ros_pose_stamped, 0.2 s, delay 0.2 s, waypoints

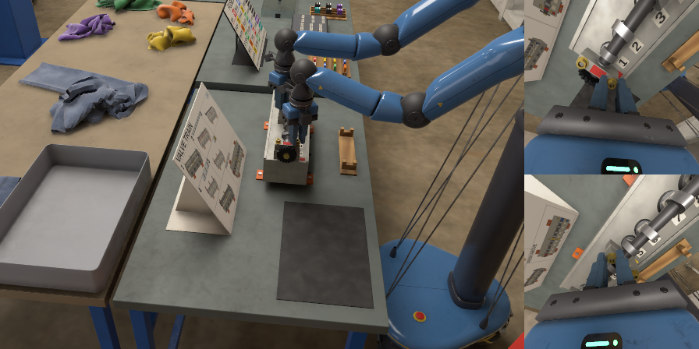R 672 -107 192, 0 0 -100, -65 -76 0, 19. L 614 94 192, 0 0 -100, -89 -45 0, 19. Base. Camera 644 1344 1057, 4 -78 -63, -100 -9 4
right_pose: {position: {x: 0.6724, y: -0.1071, z: 0.1921}, orientation: {x: 0.939, y: -0.344, z: 0.000, w: 0.001}}
right_gripper: {position: 0.0194}
left_pose: {position: {x: 0.6143, y: 0.0936, z: 0.1920}, orientation: {x: 0.851, y: -0.525, z: -0.001, w: 0.001}}
left_gripper: {position: 0.0186}
base: {forward: 0.0000, left: 0.0000, turn_left: 0.000}

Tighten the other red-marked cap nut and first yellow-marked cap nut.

right_pose: {position: {x: 0.6717, y: -0.1064, z: 0.1919}, orientation: {x: 0.939, y: -0.343, z: 0.001, w: 0.001}}
right_gripper: {position: 0.0074}
left_pose: {position: {x: 0.6136, y: 0.0935, z: 0.1919}, orientation: {x: 0.852, y: -0.524, z: -0.001, w: 0.001}}
left_gripper: {position: 0.0074}
base: {forward: 0.0002, left: 0.0001, turn_left: 0.001}
